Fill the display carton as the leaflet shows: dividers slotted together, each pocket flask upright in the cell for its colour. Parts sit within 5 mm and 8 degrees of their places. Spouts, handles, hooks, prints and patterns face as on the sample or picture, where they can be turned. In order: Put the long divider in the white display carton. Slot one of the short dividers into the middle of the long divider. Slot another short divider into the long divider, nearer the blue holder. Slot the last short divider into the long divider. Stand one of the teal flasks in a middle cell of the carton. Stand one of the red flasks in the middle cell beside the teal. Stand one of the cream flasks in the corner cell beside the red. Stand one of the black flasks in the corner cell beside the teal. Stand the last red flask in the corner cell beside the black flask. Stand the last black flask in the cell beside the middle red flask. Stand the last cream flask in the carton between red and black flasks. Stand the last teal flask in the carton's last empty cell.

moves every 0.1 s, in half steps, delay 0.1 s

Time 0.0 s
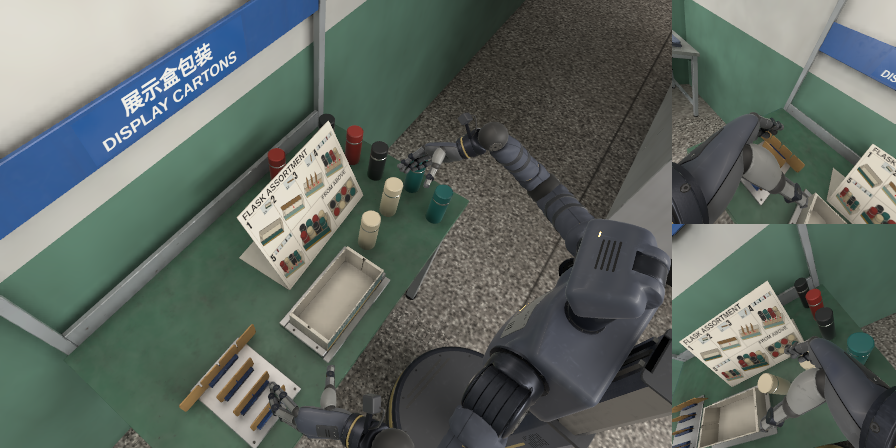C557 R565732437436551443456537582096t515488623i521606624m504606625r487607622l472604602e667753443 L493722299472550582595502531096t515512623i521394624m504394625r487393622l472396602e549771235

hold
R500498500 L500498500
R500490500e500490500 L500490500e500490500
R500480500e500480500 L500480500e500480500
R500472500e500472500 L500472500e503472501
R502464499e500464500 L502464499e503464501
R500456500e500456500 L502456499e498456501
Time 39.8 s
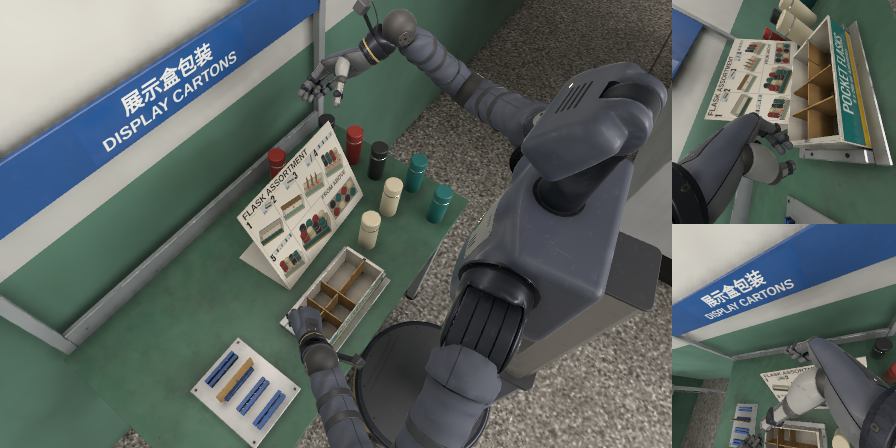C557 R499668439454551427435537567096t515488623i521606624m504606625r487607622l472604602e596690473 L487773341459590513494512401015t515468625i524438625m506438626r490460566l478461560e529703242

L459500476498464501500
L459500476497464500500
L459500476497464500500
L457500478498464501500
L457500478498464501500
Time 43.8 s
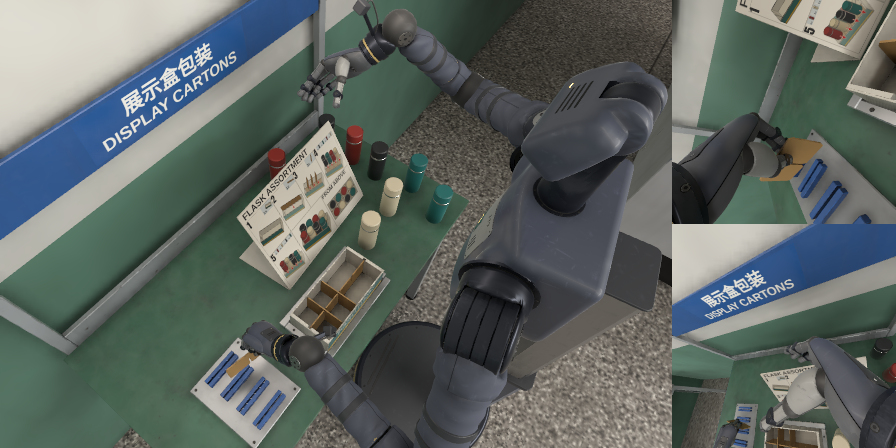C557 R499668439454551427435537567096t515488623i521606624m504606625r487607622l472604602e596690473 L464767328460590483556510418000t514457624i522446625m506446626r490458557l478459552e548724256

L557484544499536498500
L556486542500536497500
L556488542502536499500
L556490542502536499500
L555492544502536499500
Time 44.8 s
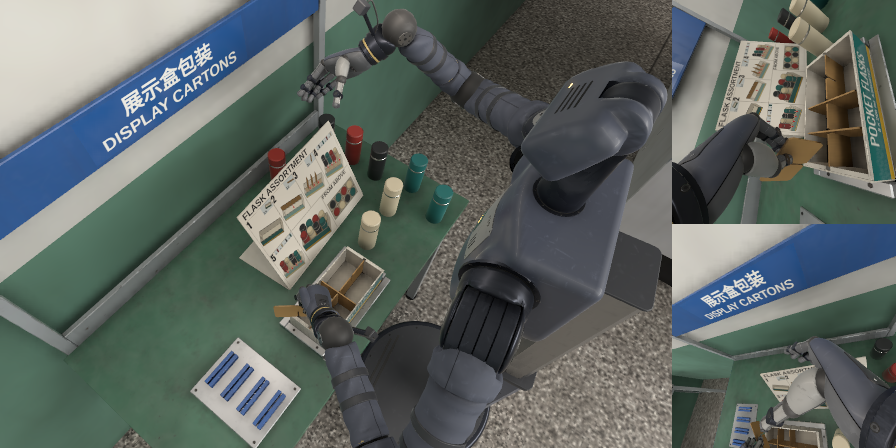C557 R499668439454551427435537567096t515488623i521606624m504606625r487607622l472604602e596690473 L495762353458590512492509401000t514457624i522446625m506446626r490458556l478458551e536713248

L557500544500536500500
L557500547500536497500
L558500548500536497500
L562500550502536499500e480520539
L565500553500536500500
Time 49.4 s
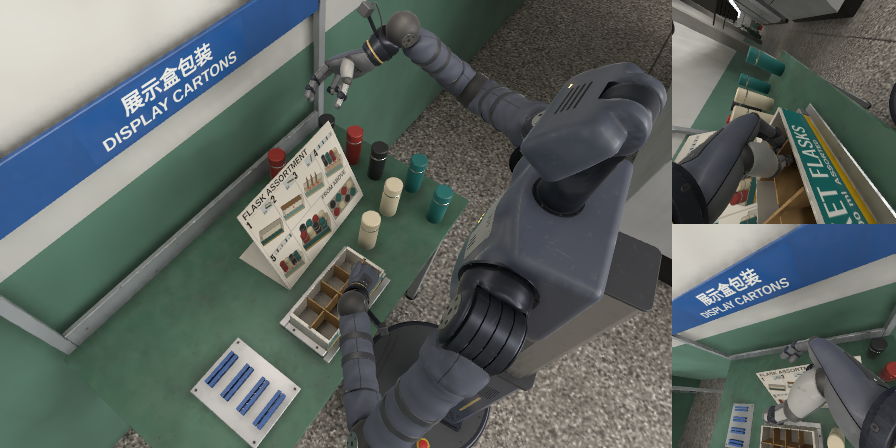C557 R503671442454553429436536568079t515499624i524591625m506595625r490540566l478539560e601691474 L528785380475590536435511425000t514458624i523446625m506446625r490457556l478458551e526724270

R577558549515504496500t500502500m501500500 L502478499t500502499i499498499m501498499
R577562546516504495500t500509501i500494500m500497500r500501499l501500499 L499460498502498499500t500499499i500500499m500500499
R576564545518506494500t500501500i499500500m500499500l501500500e616484493 L495448497503490495500t500500499i500499500m500499500
R571564539516506495500t500507500i500497500m500496500l500500499 L490448490505484491500t501511500i500489500m501491500r500502502l500501501
R563558532515504496500t500498500i500502500m500499500l500499500 L486458483507480489500t501522500i500481500m500481500r500502506l500501503
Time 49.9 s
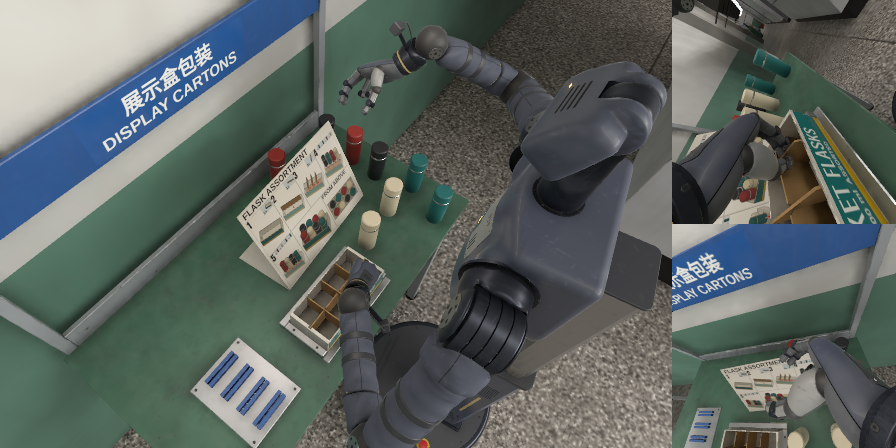C557 R523688455453563439441528575065t515507625i524586625m506589625r490540566l479540559e631689474 L527778380475590535437513423002t514461624i522444625m506444625r490457556l478458551e526723268

R558556528515504496500t500498500r500500501e590440488 L482466476509478488500t501526500i501475500m500477500r500500505l500501503
R553556525515504496500m500501500e572472479 L477472474510476487500t501525500i501474500m500474500r500500503l501501506
R551558523513504495500e553536461 L476476473509476488500t500523500i501477500m500476500r500500502l501501505
R555566525513504495500e548568445 L475478471509476488500t500516500i501486500m500484500r500500502
R564574526516506495500e555564434 L473478468510472487500r500500502
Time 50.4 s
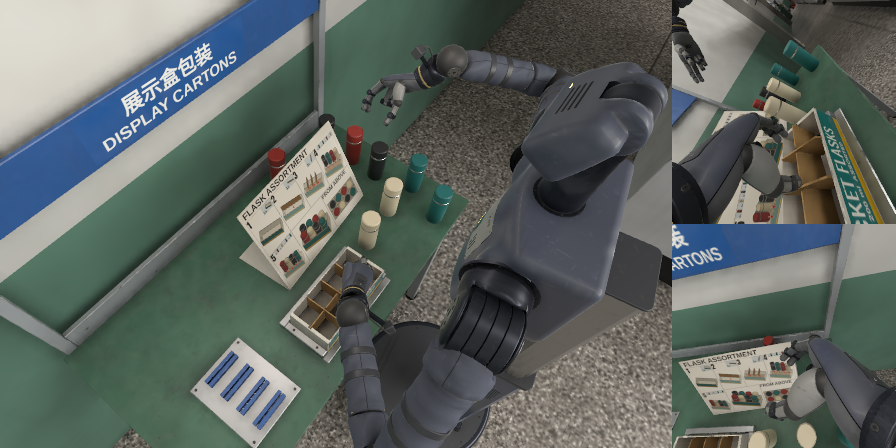C557 R538703463453573450444519581067t515506625i524588625m506588625r490540566l479539559e653685468 L523768374478590538456525414070t515495624i523409626m507410626r490459562l479460557e530719258

R569582527516506495500 L471476467512470486500i500499500r500500502l500500501
R571584523516506495500 L472478464513470485500r500500502
R568584523515506493500 L470478465513470485500l500501501
R566586522513504495500 L470482465510468484500r500501501
R566588522512504496500 L470484468510468484500r500501501
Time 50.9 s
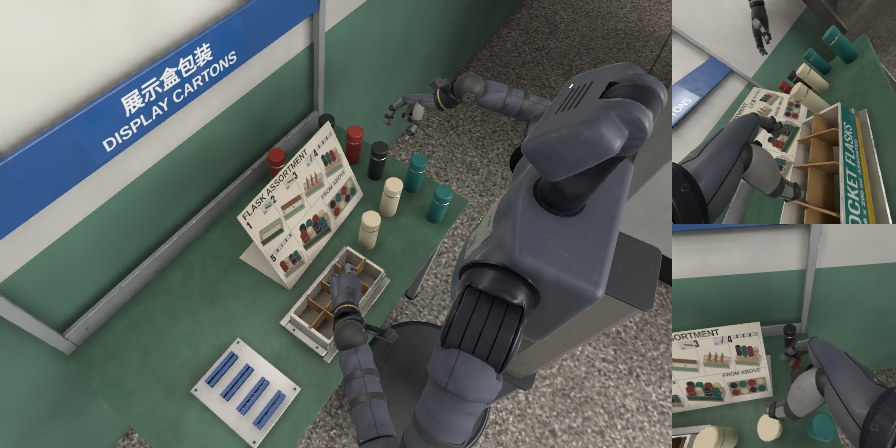C557 R556725471454581463449510586067t515506625i524588625m506588625r490540566l479539559e669699449 L515762365480589542485539409086t515503624i524403626m507403625r490459565l478461559e536713247

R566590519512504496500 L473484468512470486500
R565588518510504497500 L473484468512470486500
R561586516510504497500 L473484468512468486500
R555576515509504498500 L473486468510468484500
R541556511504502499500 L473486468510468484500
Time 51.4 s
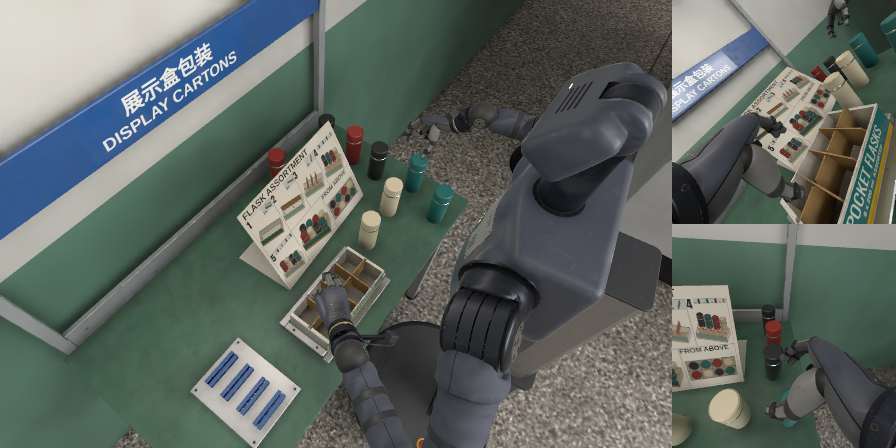C557 R574749476455586474452502588067t515506625i524588625m506588625r490540566l479539559e679701431 L507757356480587546518549415086t515503624i524403626m507403625r490460566l478461560e549711241

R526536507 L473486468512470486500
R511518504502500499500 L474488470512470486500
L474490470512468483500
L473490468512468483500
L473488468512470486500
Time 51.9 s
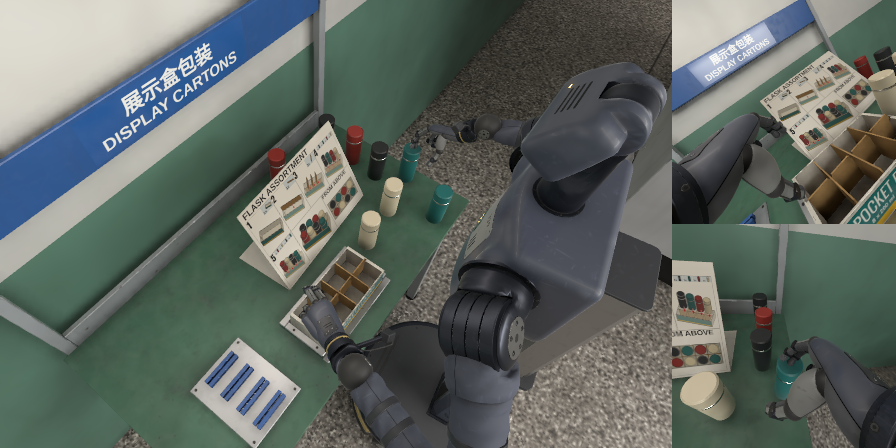C557 R580757478456587476453500588067t515506625i524588625m506588625r490540566l479539559e681700428 L500754347480585549549552430086t515503624i524403626m507403625r490460566l478461560e565713242

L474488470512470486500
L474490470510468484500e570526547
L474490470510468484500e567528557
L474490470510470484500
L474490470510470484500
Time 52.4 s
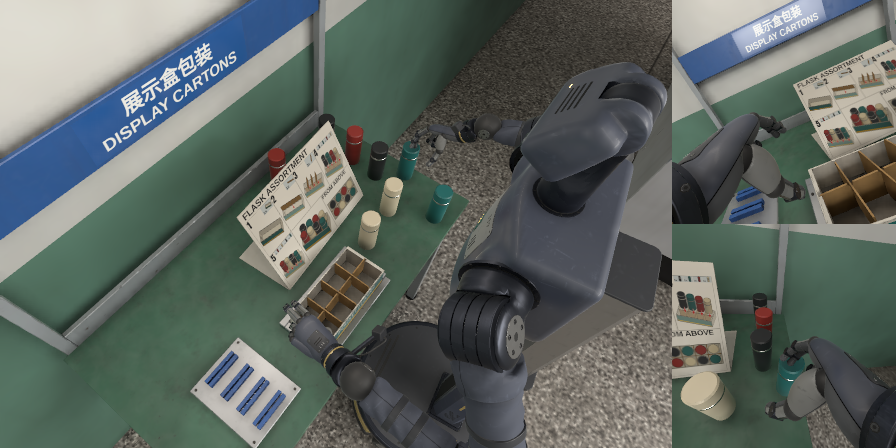C557 R580757478456587477453500588067t515506625i524588625m506588625r490540566l479539559e681700428 L493751339477582552573550454086t515503624i524403626m507403625r490460566l478461560e582719251

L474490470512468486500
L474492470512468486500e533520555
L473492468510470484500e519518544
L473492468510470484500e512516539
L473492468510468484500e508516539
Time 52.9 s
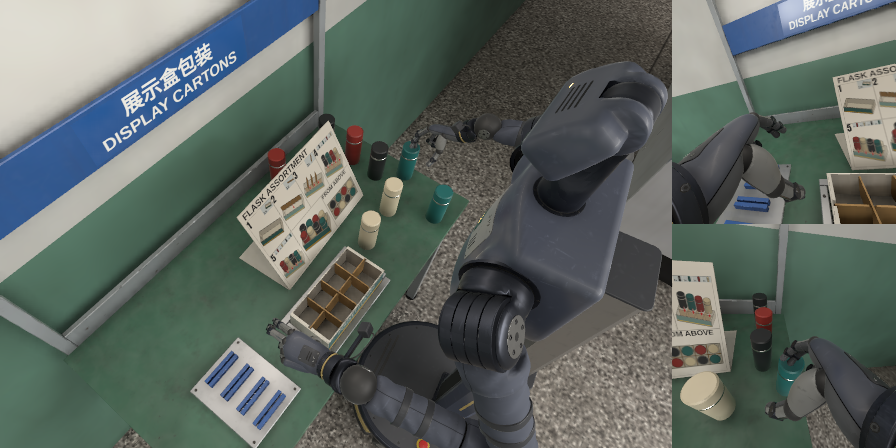C557 R580757478456587476453500588067t515506625i524588625m506588625r490540566l479539559e681700428 L485748330474580554589541482086t515503624i524403626m507403625r490460566l478461560e591724265

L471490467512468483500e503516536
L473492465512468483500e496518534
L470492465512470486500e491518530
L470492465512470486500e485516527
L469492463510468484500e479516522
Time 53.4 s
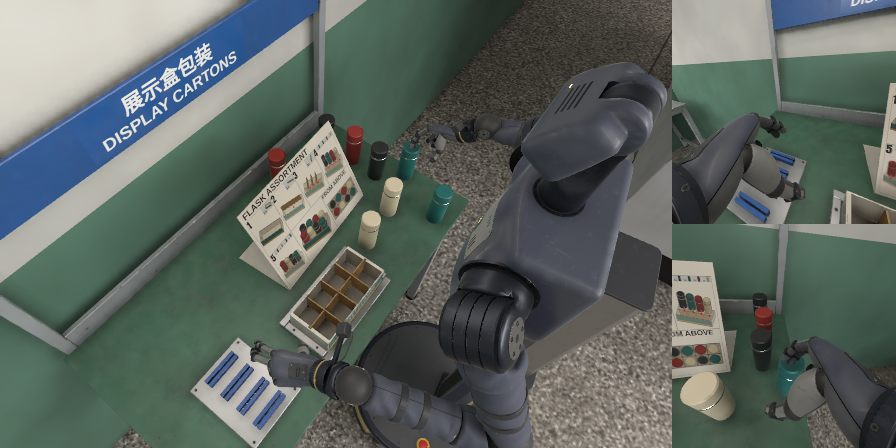C557 R580757478456587476453500588067t515506625i524588625m506588625r490540566l479539559e681700428 L478746321470578555595527513086t515503624i524403626m507403625r490460566l478461560e591729274

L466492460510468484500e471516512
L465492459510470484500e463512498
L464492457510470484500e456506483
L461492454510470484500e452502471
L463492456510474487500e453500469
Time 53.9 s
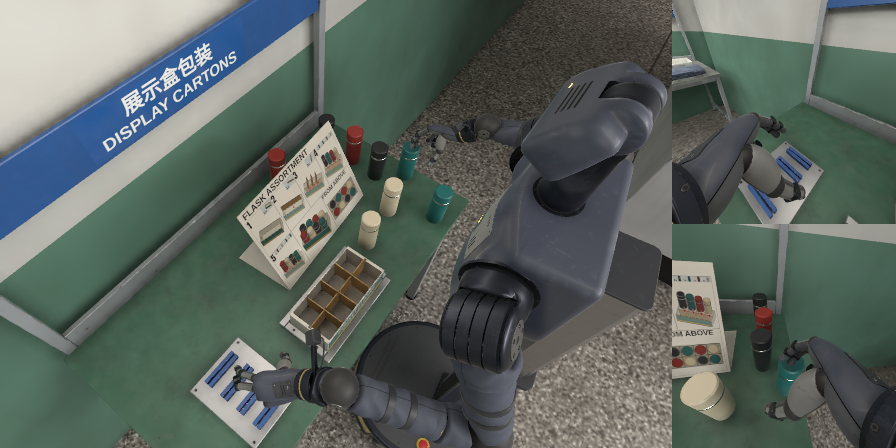C557 R580757478456587476453500588067t515506625i524588625m506588625r490540566l479539559e681700428 L469744311466577554590510542086t515503624i524403626m507403625r490460566l478461560e583732275

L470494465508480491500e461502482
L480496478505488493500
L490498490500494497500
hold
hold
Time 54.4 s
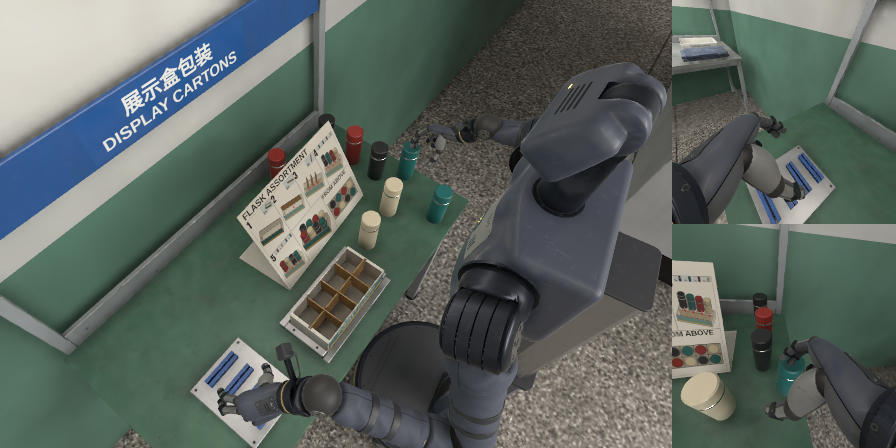C557 R580757478456587476453500588067t515506625i524588625m506588625r490540566l479539559e681700428 L461742302464576553582500557086t515503624i524403626m507403625r490460566l478461560e574732271

hold
R496496508498504504500
R492494519496510508500
R491494530495516514500
R490494539495522519500
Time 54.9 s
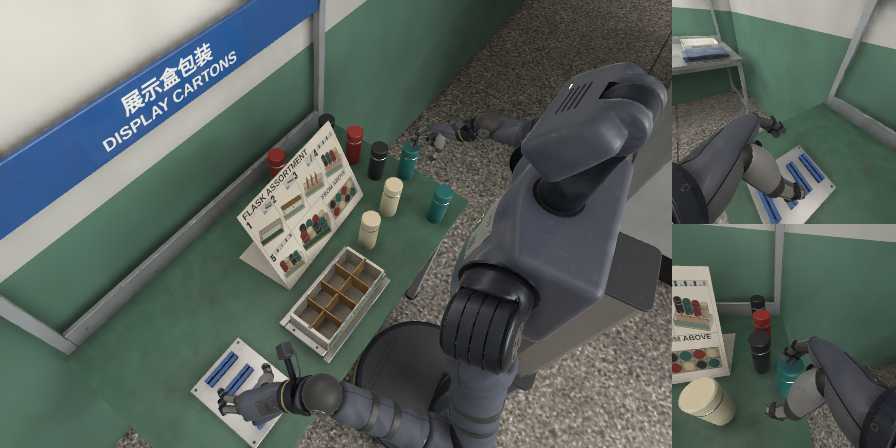C557 R579757480453585477456500590067t515506625i524588625m506588625r490540566l479539559e680701428 L462742303463577553582500557086t515503624i524403626m507403625r490460566l478461560e574732271

R489498541492524522500
R488502537492524522500
R491506530495520517500
R493510521497512510500
R497508510498506504500
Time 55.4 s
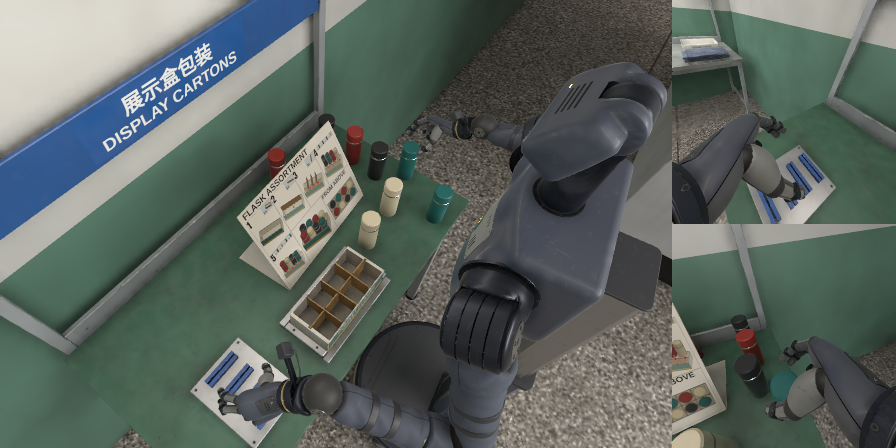C557 R576756490434574483475500597067t515506625i524588625m506588625r490540566l479539559e675710424 L462742303463577553582500557086t515503624i524403626m507403625r490460566l478461560e574732271

R498502501
R500500500
hold
R500502500
R500510500
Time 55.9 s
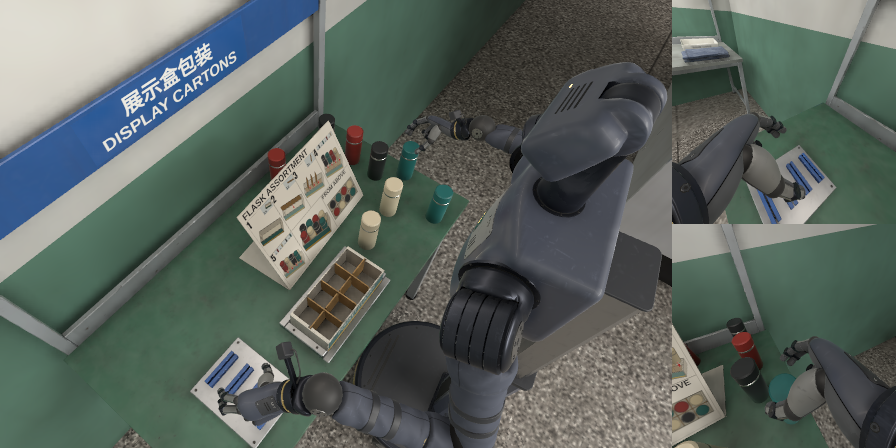C557 R575757492433572484478500597067t515506625i524588625m506588625r490540566l479539559e674711424 L462742303463577553582500557086t515503624i524403626m507403625r490460566l478461560e574732271

R500520500
R500532500
R500542500t500503500i500496500m500496500
R502538499t500511500i500488500m500488500
R502526499i500489500
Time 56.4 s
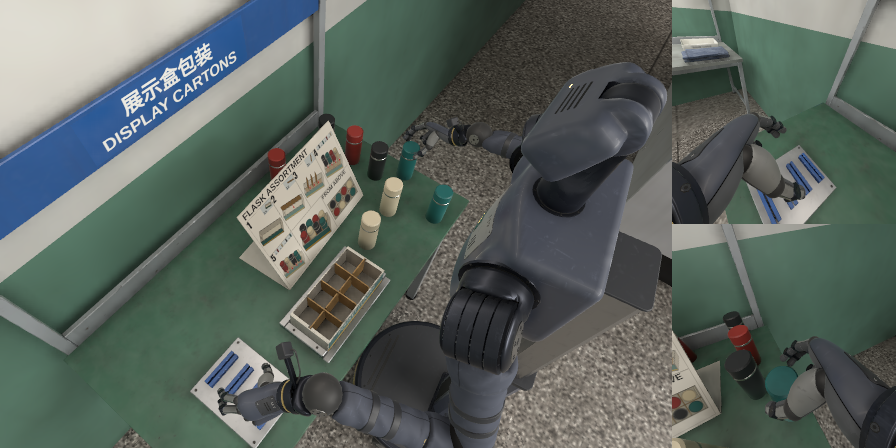C557 R575765492433572484477500597064t515507625i524585625m506586625r490540566l479539559e673712424 L462742303463577553582500557086t515503624i524403626m507403625r490460566l478461560e574732271

R500514500t500503500i500495500m500495500
Rt500501500
Rt500510499i499496500m500495499r500500498l500501498
Rt501518497i499492499m500492498r500500497l501500497
Rt501520497i499491499m500491498l501500497
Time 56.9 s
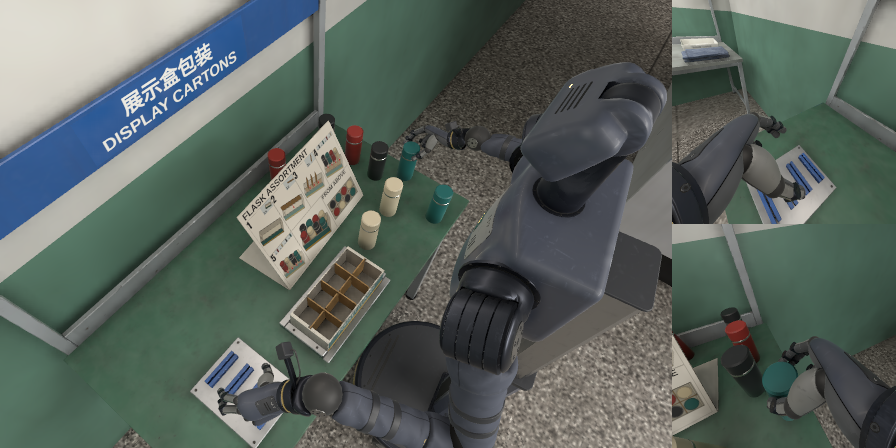C557 R575768491433572484477500597050t515513625i524578626m507579625r490540565l479539558e672713425 L462742303463577553582500557086t515503624i524403626m507403625r490460566l478461560e574732271

R500496500t501521496i499488498m499488497r500500497l501500497
R499484498500498500500r500500497
R492466493501494502500l500500498
R473456473501488502500r500500497l500500498e507490505
R453454450498482501500e499498506
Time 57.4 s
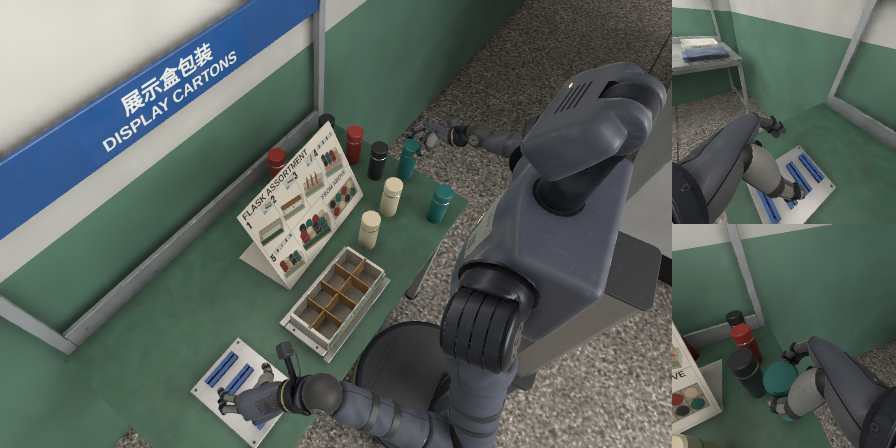C557 R574763490433572483474499597049t515514624i524577625m506578625r491540561l479539554e673712425 L462742303463577553582500557086t515503624i524403626m507403625r490460566l478461560e574732271

R434458438498476501500r499500497l500501498e487508513
R421466435500474500500e475514520 L499500498
R412474437500472500500
R411478438500472500500t501520497i499490499m500489498r500501499l500501499
R412478437500470500500
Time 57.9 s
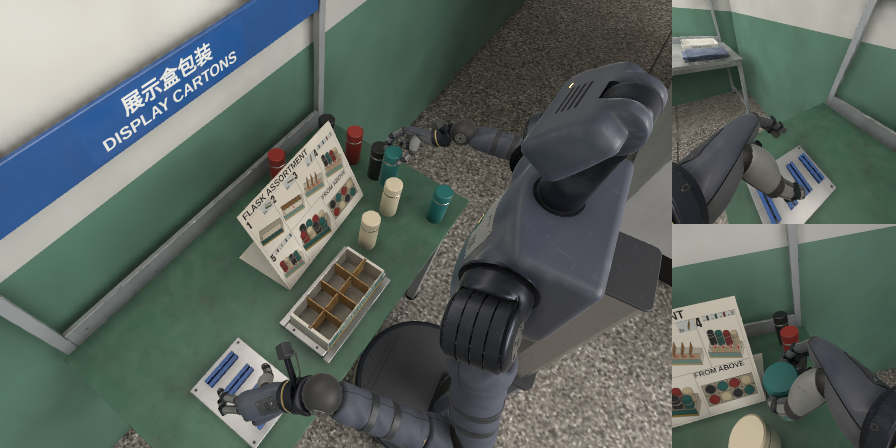C557 R554754473439572467453500588049t515514624i524577625m506578625r490540558l479540552e668714429 L461742303463577553582500557086t515503624i524403626m507403625r490460566l478461560e574732271

R416478431500468500500
R422480424500468500500t501519497r500501499l500501499e447516536
R429482416500468500500t500518497i500491498m500490497e447520526
R437482410498468501500t500517498m500491498r500501499e448518521
R442484406498468501500t501516498i500492499r500502499e448516518
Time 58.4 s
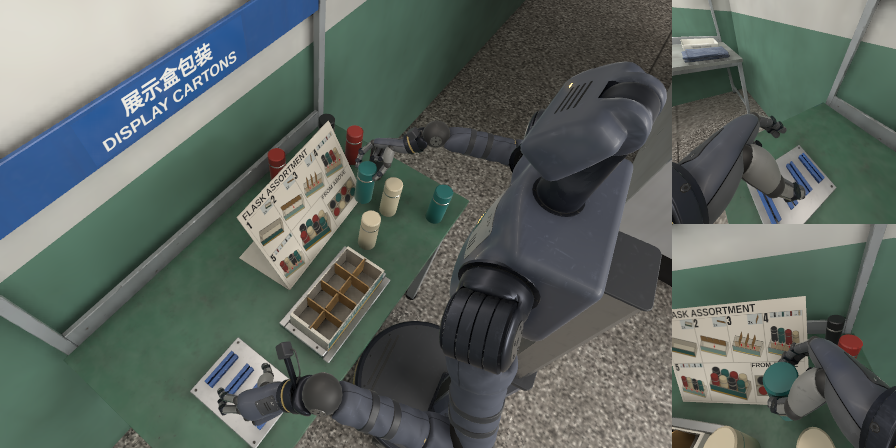C557 R533749452451572451429500571049t514513624i524576625m506578625r490542556l478542551e654719439 L462742303464577553582500557086t515503624i524403626m507403625r490460566l478461560e574732271

R446484402500466500500i499493499e445518515
R449484403500466500500t502519497e440520511
R454486402500468500500e438520505
R456488398498468501500e436522499
R459488395498468501500t502517498i499492499e434522493
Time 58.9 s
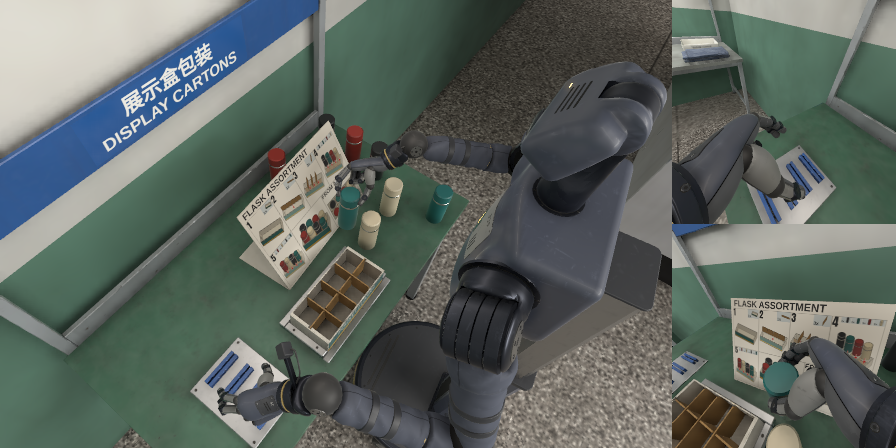C557 R520746425468572439411500546049t514513624i524577625m506578625r490543556l478542551e639724443 L461742303463577553582500557086t515503624i524403626m507403625r490460566l478461560e574732271

R461490396500470500500e432522487
R464492396500472500500e431520480
R464494396500472500500e430520476
R466496395500474500500e431518470
R467496393500476500500e432516465
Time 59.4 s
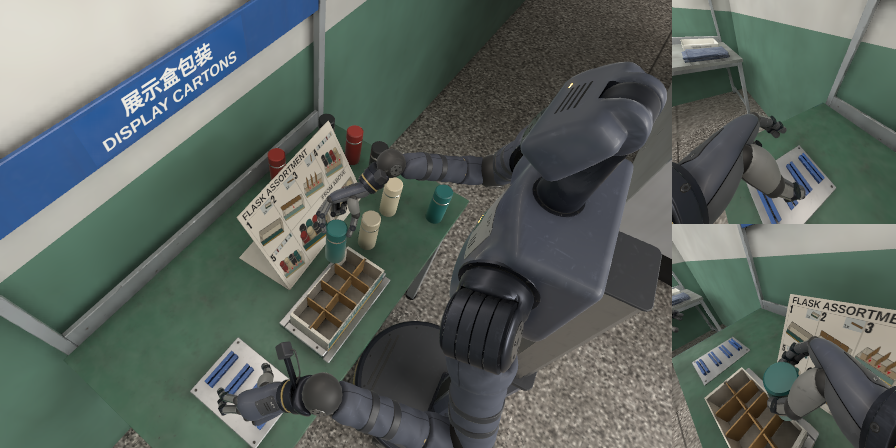C557 R510744396486572432402500520049t515513624i523577625m506578625r490543556l478542551e620730439 L461742303463577553582500557086t515503624i524403626m507403625r490460566l478461560e574732271

R470498397498480501500e436514461
R472498405498484501500e442512459
R479498428500488500500e456508466
R487500451500492500500t501518498
R496504478
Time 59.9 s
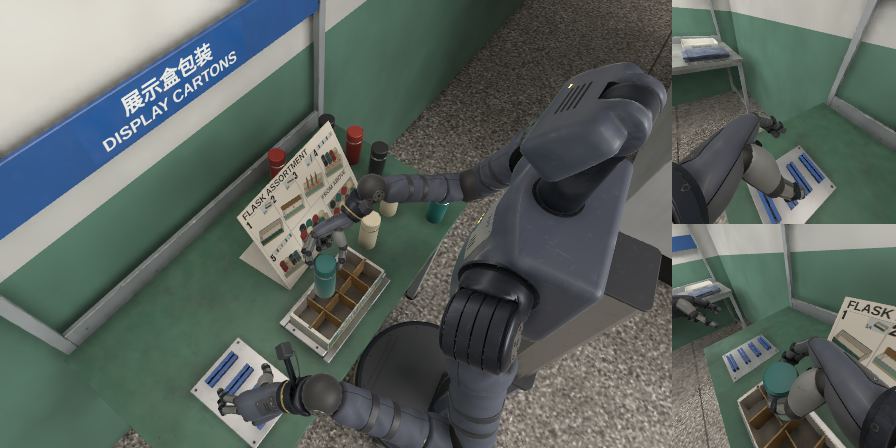C557 R504744372497572431400500504049t515513624i523577625m506578625r490543556l478542551e604733429 L461742302464577553582500557086t515503624i524403626m507403625r490460566l478461560e574732271

R499506496
R501506502
hold
hold
hold
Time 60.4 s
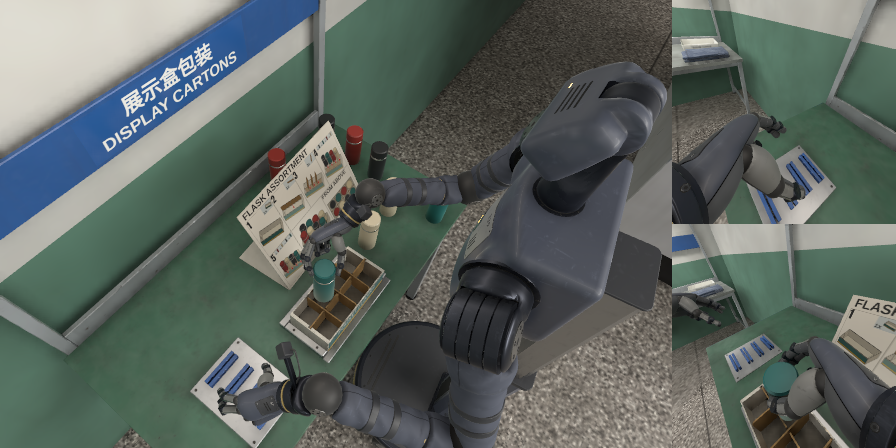C557 R503745370498572430400500503049t515513625i523577625m506578625r490543556l478542551e602733427 L461742303463577553582500557086t515503624i524403626m507403625r490460566l478461560e574732271

R497510500503500500500
R496522501
R499532498504500502500
R502542496
R500552497503500500500
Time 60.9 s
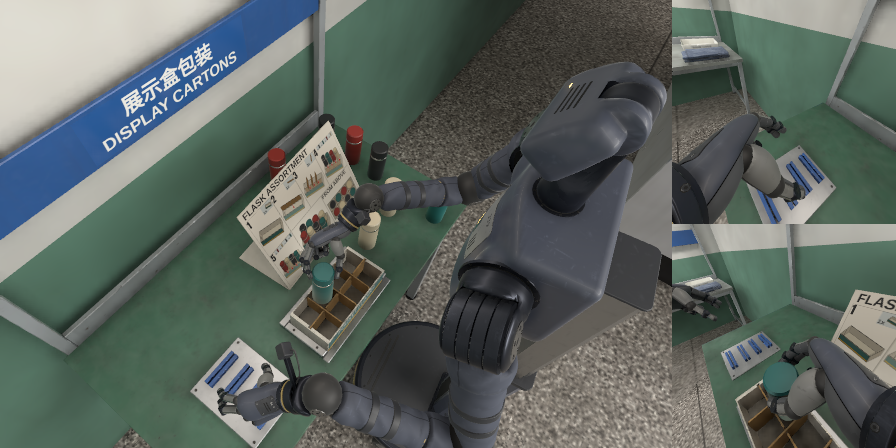C557 R503750370497573432400499503049t515513625i523577625m506578625r490543556l478542551e603734427 L461742303464577553582500557086t515503624i524403626m507403625r490460566l478461560e574732271

R500558500
R500558500
R500550500e501496512
R500534500e498494514
R501522502
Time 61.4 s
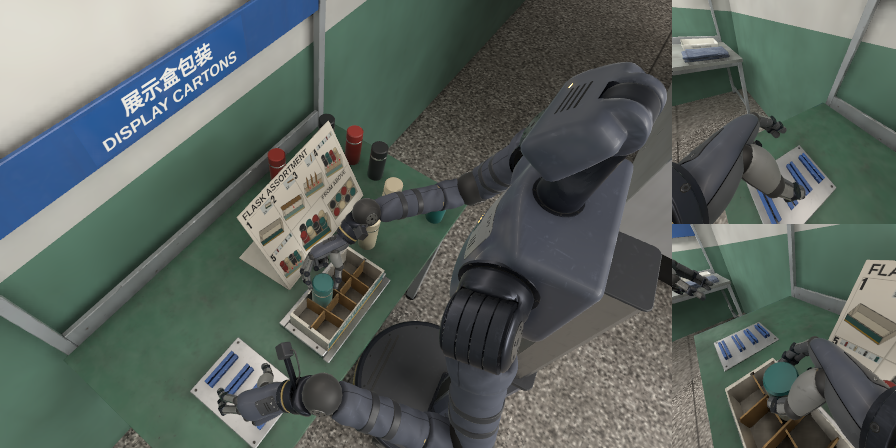C557 R503765369497574433400499503049t515513625i523577625m506578625r490543556l478542551e604734427 L461742303463577553582500557086t515503624i524403626m507403625r490460566l478461560e574732271

hold
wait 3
Rt500513498i500494499m500493498
Rt500504500i500498500m500498500
R500500500t500499500i500501500m500501500
Rt500498500i500502500m500502500
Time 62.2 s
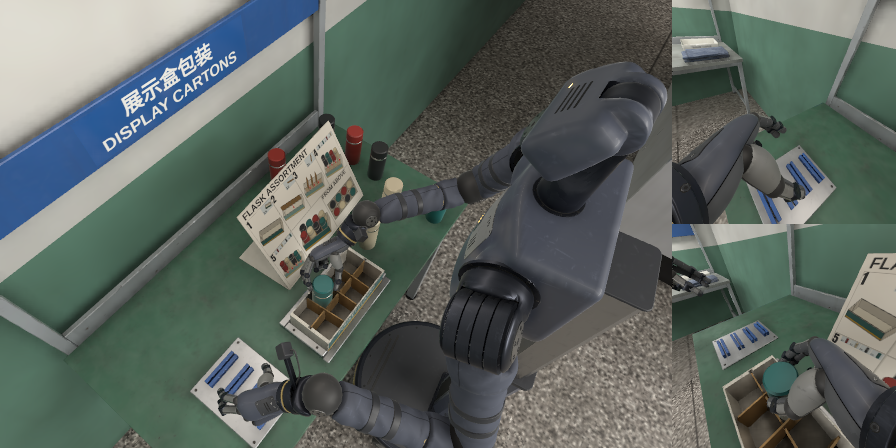C557 R503767370497574433400499503051t515512625i524577626m506579626r490543556l478542551e604733428 L462742303464577553582500557086t515503624i524403626m507403625r490460566l478461560e574732271

Rt500497500i499503500m500503500
R500498500t500496500i499504500m500504500
R500484500t500496500i500507500m500506500r500498504l500498504
R500466500t500498500i500505500m500504500l500499503
R501450504500504500500t500497500i500505500m500505500r500498507l501498505
R505444513500506500500i500503500r500499504
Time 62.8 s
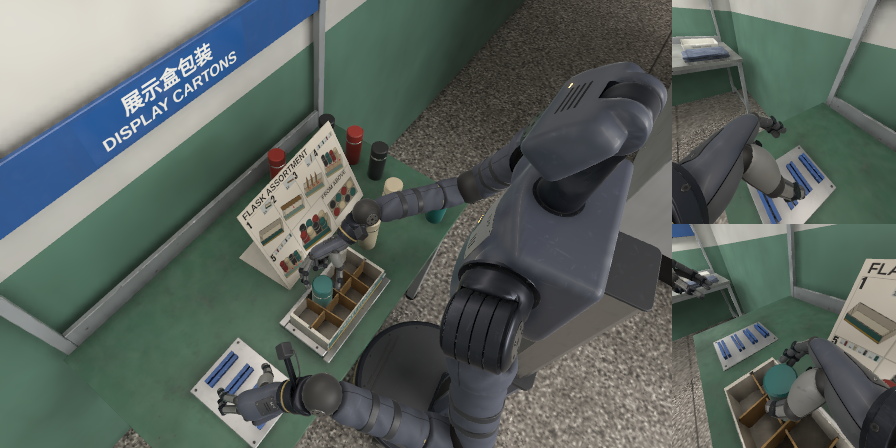C557 R503763370497574433400499504063t515508625i523585626m506585626r490542559l478540553e604733428 L461742303464577553582500557086t515503624i524403626m507403625r490460566l478461560e574732271

R514454540498512501500r500500504l500500502e527498515
R524466570498518501500r500500502l500500502e547496524
R532482589497520500500r500500502e560490534
R533490601497522500500r500500502e564484539
R533496604498522501500l500500502e565482538
